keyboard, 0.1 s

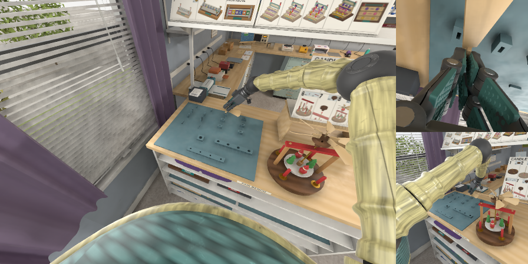R 201 567 779, -51 84 22, -38 1 -92, 4. Camera 661, 0 72 69, 100 0 0

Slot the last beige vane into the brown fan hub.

> a1 r3 s9 q4 x4
